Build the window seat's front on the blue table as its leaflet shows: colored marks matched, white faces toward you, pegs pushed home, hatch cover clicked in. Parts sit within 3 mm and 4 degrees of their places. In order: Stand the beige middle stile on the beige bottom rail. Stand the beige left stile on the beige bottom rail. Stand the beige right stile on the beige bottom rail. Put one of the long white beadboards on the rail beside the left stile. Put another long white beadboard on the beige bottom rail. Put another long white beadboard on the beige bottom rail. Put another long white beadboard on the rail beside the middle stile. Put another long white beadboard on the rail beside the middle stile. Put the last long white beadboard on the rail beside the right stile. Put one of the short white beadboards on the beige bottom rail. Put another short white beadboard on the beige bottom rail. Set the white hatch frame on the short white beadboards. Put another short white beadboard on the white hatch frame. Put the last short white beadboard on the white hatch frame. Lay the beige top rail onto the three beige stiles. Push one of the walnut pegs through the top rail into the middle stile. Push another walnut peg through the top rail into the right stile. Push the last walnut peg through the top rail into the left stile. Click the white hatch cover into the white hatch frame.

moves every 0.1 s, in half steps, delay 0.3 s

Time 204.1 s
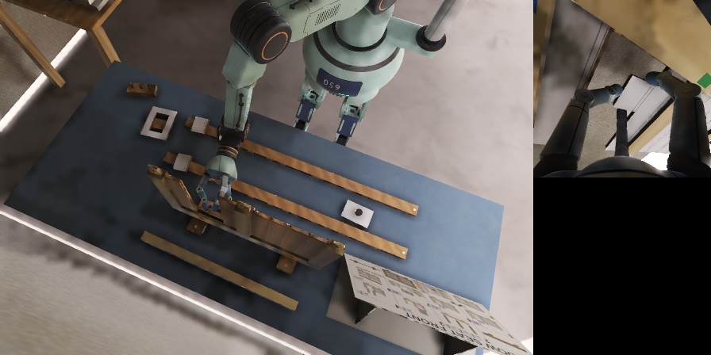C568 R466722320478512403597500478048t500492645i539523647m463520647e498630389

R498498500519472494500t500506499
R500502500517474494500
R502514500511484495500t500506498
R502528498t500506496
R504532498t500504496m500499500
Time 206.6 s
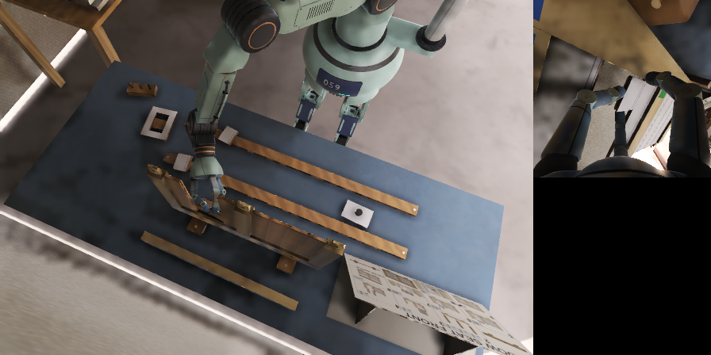C568 R464729321511534407599493509047t500496643i539523647m459519646e493631396

R507510495t500506499
R506512497t500506499
R506516497t500507499
R507514495t500509497
Rt500511495m500499500
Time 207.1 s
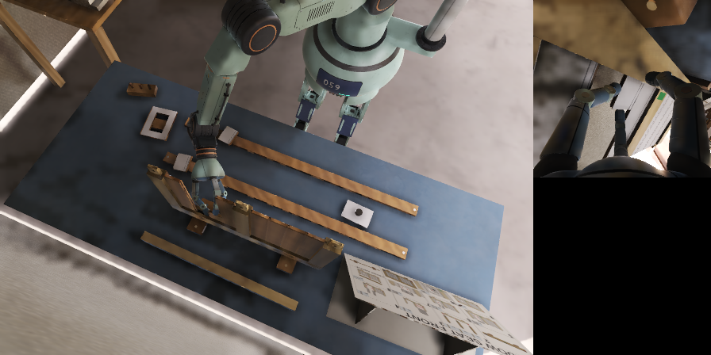C568 R465731320511534406599493509051t500490647i539523647m459519646e494632395

Rt500512493
R509504495m500499499
Rt500510494
Rt500502497m501500500
Rt500497498
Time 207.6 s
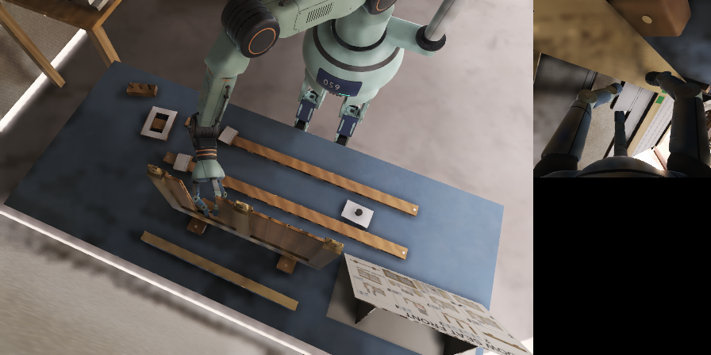C568 R465733320510533406599493508051t500492647i539523647m457519646e493634395

Rt500496499m501500501
Rt500495500
Rt500497502
Rt500504501
hold
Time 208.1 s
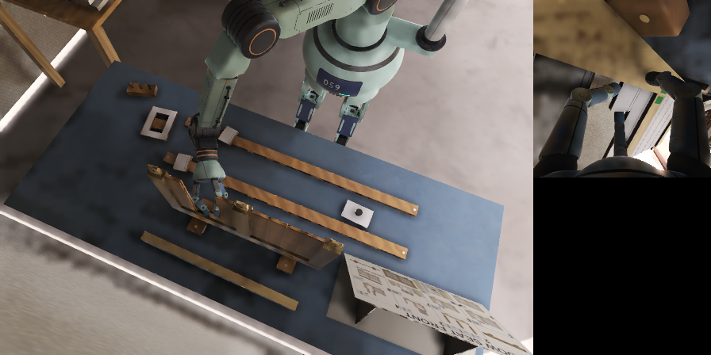C568 R466733320511534406599493509054t500488646i539523647m456519646e494634395

Rt500506500
Rt500506500
Rt500508498
Rt500509496
Rt500509495
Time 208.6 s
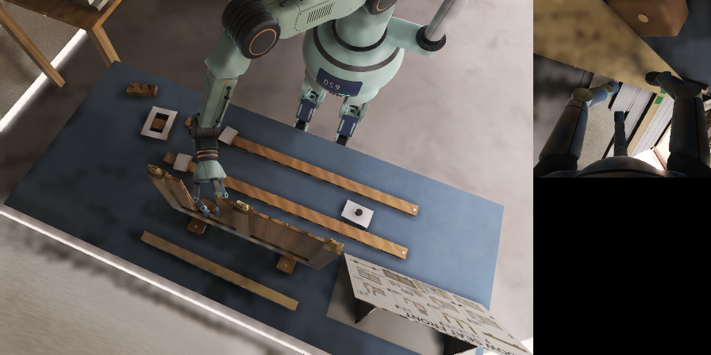C568 R466733320511534406599493509055t500486649i539523647m456519646e494634395

Rt500507496
Rt500505496
R508498505t500504497
R508492517t500504497
R513488533
R519490548t500505498
R517492546t500500501
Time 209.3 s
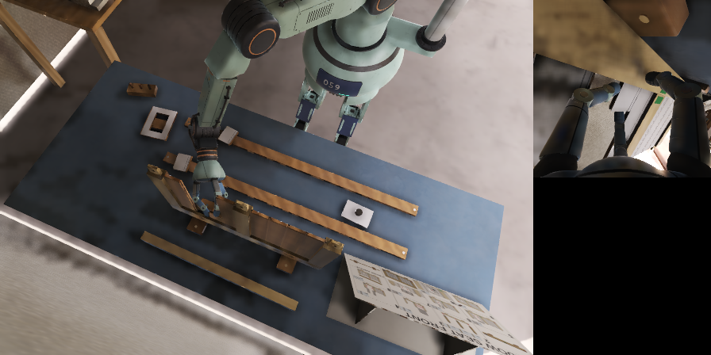C568 R466733320510534406599493509054t500488647i539523647m456519646e493634395

R509496527t500497502i501500500
Rt500496502
hold
R500500500
R500500504i501501500
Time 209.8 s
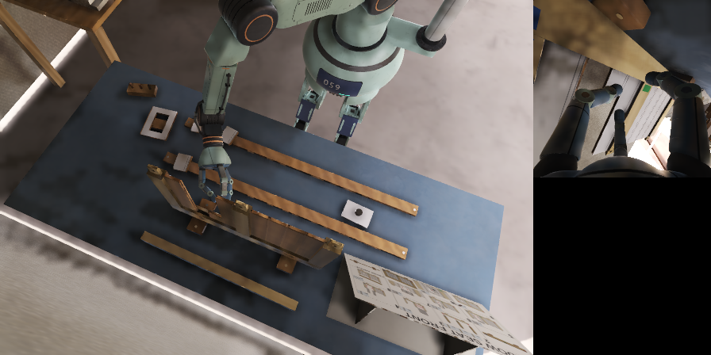C568 R469731330511533406599493509051t500491646i539523647m457519646e492628399

R499498508
R499498508
R499498506
R500500504
hold
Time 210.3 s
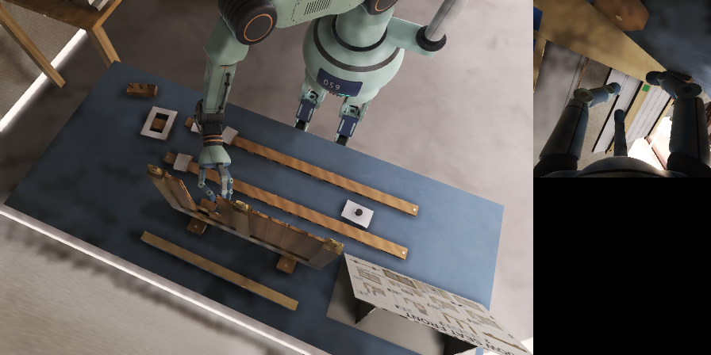C568 R469731331511533406599493509054t500489647i540523647m457519646e491628400

hold
hold
R497500508506510497500t500474500i495497499m508501500
R494498518515520493500t500467500i499499500m504503501
R493498529523532488500t500471499m503503500
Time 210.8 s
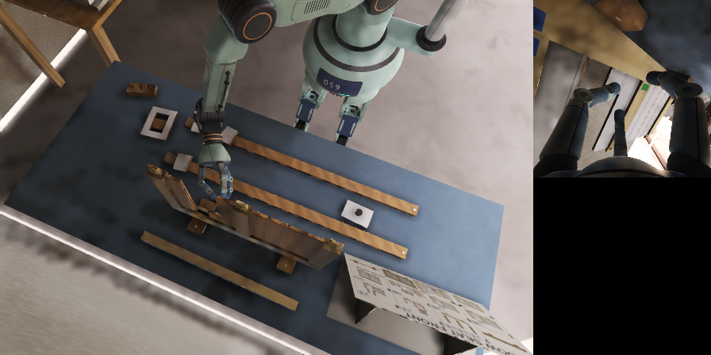C568 R469731332511533406599493509054t500489647i540524647m457519646e491628400

R488500539532542485500i501500500
R485500547536548483500
R485500551538552484500
R483500553536554483500
R482500555534556481500
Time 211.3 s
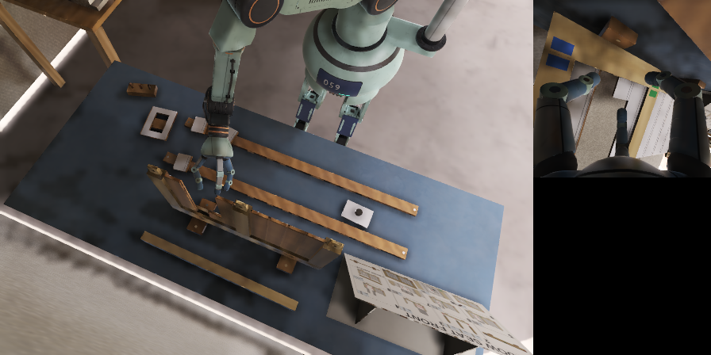C568 R466731340490551415597485479073t500456646i539522647m461522646e494617400

R482500555532556481500
R480500554530556481500
R478502556528558479500
R476502562527556475500
R471502573531546473500
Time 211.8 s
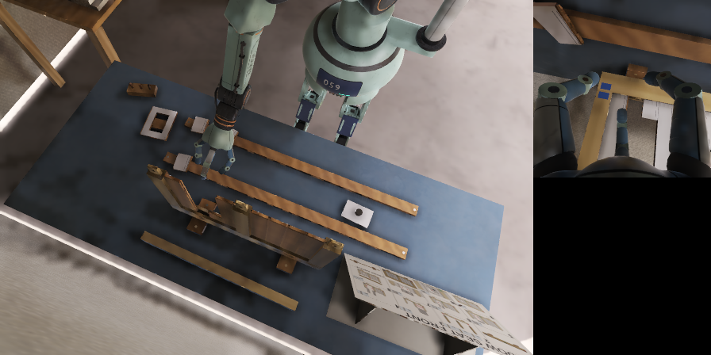C568 R460731355465578447570485431074t500455646i539522647m461522646e504600398

R463502587539538472500
R461502589537538468500
R461500585529542467500
R467500571517548470500
R474504556505554472500
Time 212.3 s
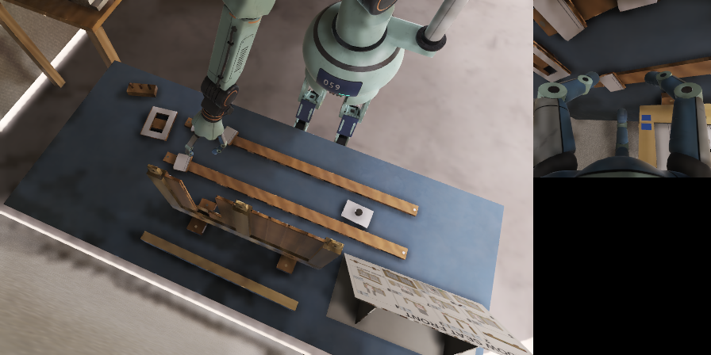C568 R453733377471595489531499405074t500455646i539522647m461522646e506595400

R479510544498552476500
R484520537494546479500
R490528521495528487500
R497532508
R502522502
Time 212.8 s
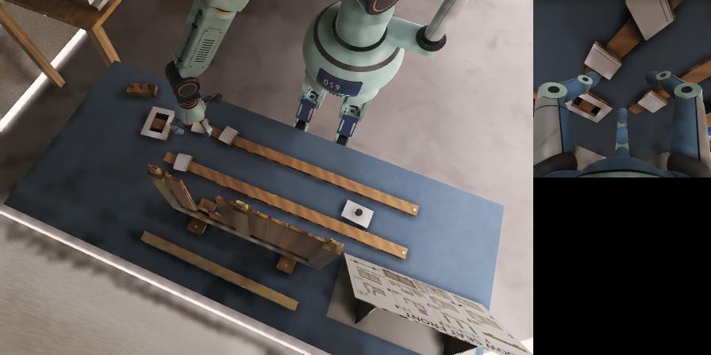C568 R446734394498600505485504401074t500455646i539522647m461522646e498601407

hold
hold
Rt500487500i491495500m509495500
Rt500482500i491495503m508495503
Ri491495503m508495503
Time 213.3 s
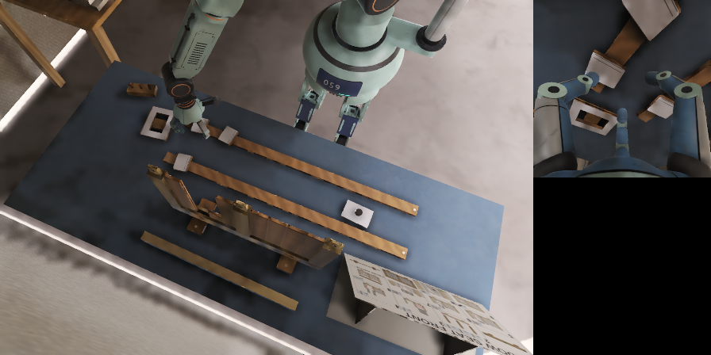C568 R446740395502600503478504403074t500455646i539522647m461522646e494606409

Rt500489500i490495502m509495502
Rt500491501i487493500m512493500
Rt500492501i486492498m513493499
Rt500492500i486492497m513492498
Rt500492500m511494498
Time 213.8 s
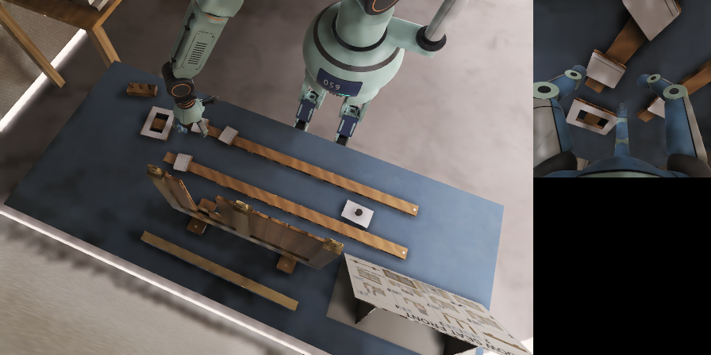C568 R446740396501600503478504403070t500436647i527516649m472516649e494606409

Rt500494499
hold
hold
R502526498500502500500t500498500
R504550498
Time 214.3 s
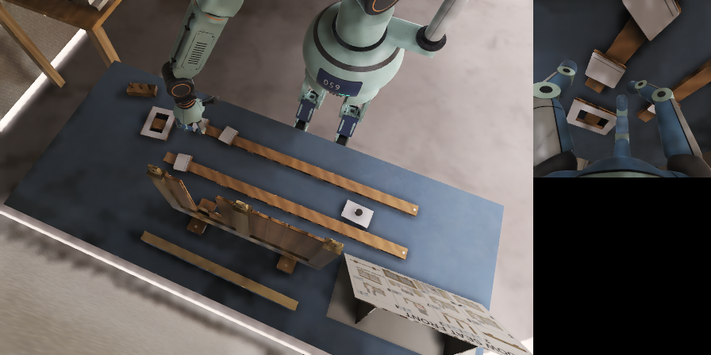C568 R446740395501600503478504403054t500424647i512507647m488507647e494606409

R504550500t500499500
R502540500500500502500
R500522500
R500506500
hold
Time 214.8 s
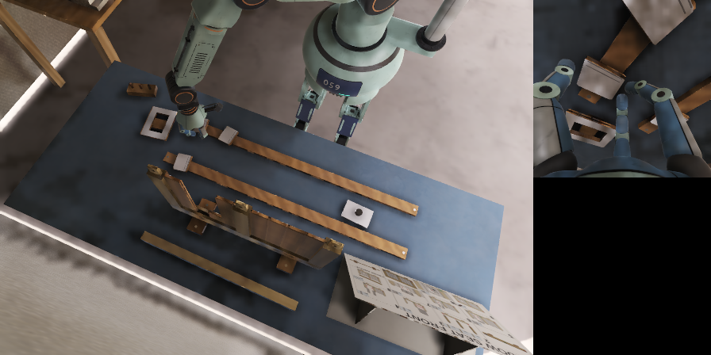C568 R447749395502600503477504403054t500422647i512507647m488507647e492612408

hold
Rt500510501
Rt500513501
Rt500513500
Rt500510499
Rt500513498
Rt500516497i501498500m499499499
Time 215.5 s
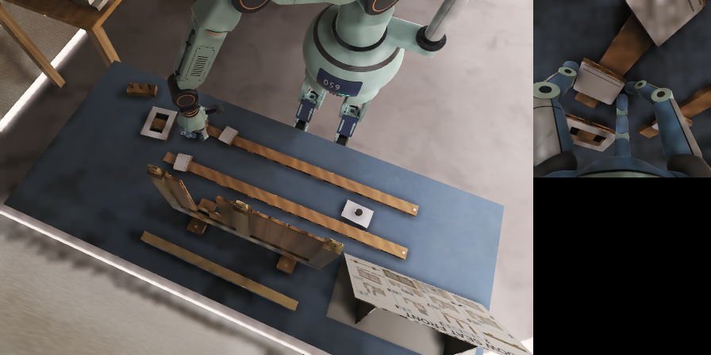C568 R447750395501600503477503403049t500430647i512507647m488507647e491614408

Rt500517498i501495500m499496499
Rt500515500i501492499m499493498
Rt500513503i501487497m499489497
Rt500511505i499485496m500485497
hold
